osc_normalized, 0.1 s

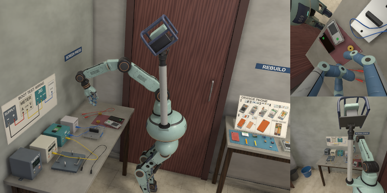R 475 127 1003, -45 -14 -88, 86 18 -47, 30, tips 0 26 111, 19 10 147, -19 11 146. Base. Camera -255 1909 2006, 17 -88 -43, -97 -22 8

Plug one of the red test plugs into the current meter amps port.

[0.023, -0.051, -0.014, 0.002, 0.007, -0.205, 0.59, 0.000, 0.000, 0.000, 0.000, 0.000, 0.000, 0.000, 0.000, 0.000, 0.000, 0.000, 0.000]
